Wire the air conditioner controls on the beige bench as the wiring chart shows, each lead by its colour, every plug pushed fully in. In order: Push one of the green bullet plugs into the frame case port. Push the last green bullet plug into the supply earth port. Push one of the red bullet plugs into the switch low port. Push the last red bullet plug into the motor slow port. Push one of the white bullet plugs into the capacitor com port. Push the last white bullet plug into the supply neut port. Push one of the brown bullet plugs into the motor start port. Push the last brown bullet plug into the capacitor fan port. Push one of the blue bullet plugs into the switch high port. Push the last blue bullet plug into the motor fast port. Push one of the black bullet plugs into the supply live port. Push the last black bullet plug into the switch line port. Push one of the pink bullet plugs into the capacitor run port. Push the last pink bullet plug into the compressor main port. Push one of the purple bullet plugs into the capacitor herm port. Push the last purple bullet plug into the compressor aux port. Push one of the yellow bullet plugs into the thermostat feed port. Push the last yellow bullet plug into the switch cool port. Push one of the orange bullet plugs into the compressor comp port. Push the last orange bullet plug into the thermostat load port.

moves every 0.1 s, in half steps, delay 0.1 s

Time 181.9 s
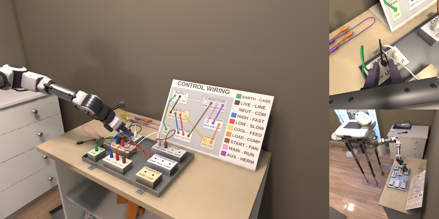C523 R460627480556575535555498416023e342561481

R486478491e487480502
R472454484e474464502
R468418483497500503500e472436503
R468390487495502509513e473412499
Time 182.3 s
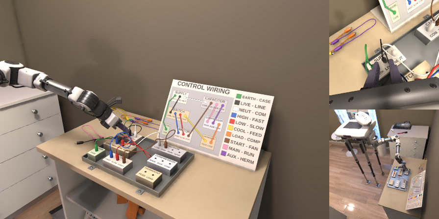C523 R456618478556575535555498416023e338554481

R466380493489504520500e481394494
R459386497482506530500e485390487
R441418495472508547500e499408485
R420452494464512564500e515436488
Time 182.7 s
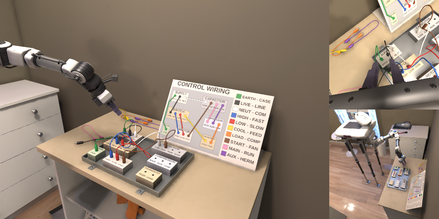C523 R448597477544586526552499415034e335538480

R410482493460514571500e532464494
R407496495459514573500e543482497
R405498494460514575500e558490498
R404498496464514577500e566498499
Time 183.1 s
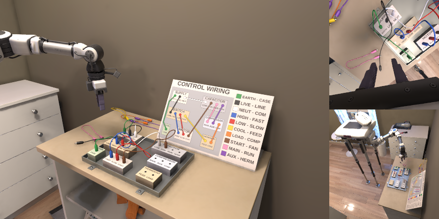C523 R427594475491599495542499409036e342528478

R404510498468514578500e568508499
R408530499470514577500e575506495
R424566500474512565500e577506492
R443596500482508549500e571530496
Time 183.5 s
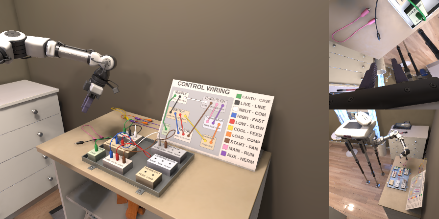C523 R409601475442579479533499406036e356529477

R461610502489506532500e554560503
R477606501495504522500e534572505
R487582502498502512500e528560503
R492556499497502508500
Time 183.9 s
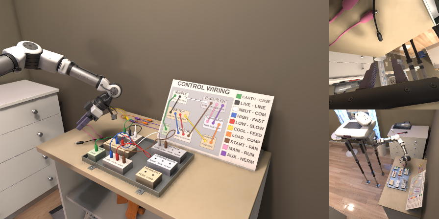C523 R403622475429566476531500405036e365541478

R496530501
hold
hold
hold
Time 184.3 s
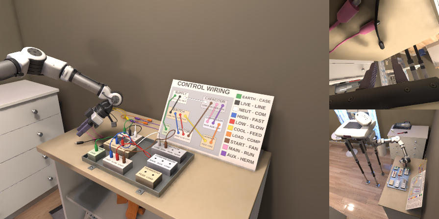C523 R402626475427565476530499405036e366544478

hold
R501516498501500498500
R501534498
R499546497501500498500
